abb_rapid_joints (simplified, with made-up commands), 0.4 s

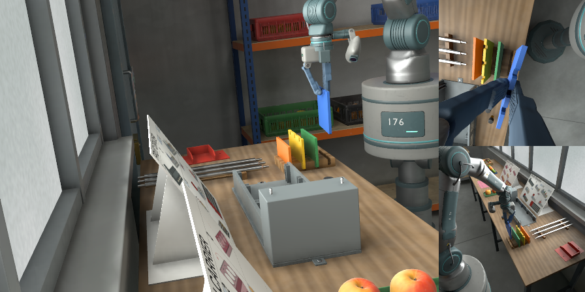R joints 22 21 117 0 42 -51, 464 -173 1064, 1 0 -100, -50 87 -1, 7. Torso joints 272. Base. Camera 2040 341 1343, -84 -48 -24, -47 87 -11
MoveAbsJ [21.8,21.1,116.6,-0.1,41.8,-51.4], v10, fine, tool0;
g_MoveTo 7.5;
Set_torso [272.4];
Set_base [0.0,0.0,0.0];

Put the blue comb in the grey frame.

MoveAbsJ [18.0,28.6,98.6,1.0,51.1,-16.3], v300, fine, tool0;
g_MoveTo 0.0;
